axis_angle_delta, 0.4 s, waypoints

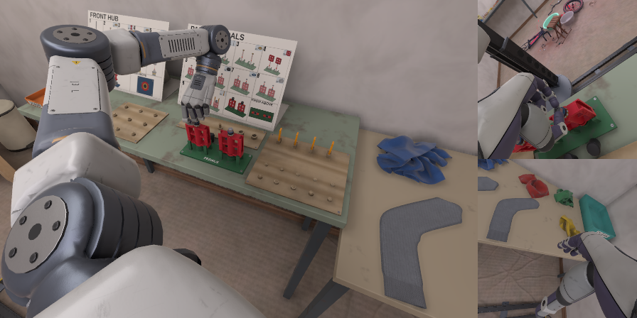R 425 -441 254, 0 0 -100, 100 0 0, 96, tips 15 -12 123, 21 106 124, 4 106 125, -13 107 122, -28 104 102. L 394 555 117, 1 0 -100, 92 39 1, 1, tips 19 -36 106, 19 -59 108, 7 -45 63, -10 -43 56, -22 -42 51. Base. Head 47 46. Camera 105 58 535, 47 51 -72, 74 -68 0

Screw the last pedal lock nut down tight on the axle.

right position: 0.0 0.1 0.1; thumb: 0.0 0.0 0.0
left position: -0.1 0.0 -0.2; rotation: -0.03 0.04 -1.00 9.3; gripper: 0.0; thumb: 0.0 0.2 0.0; index: 0.0 -0.2 0.0; middle: 0.0 0.0 0.0; ring: -0.1 0.0 0.0; little: 0.1 0.1 0.1
base: 0.0 0.0 0.0
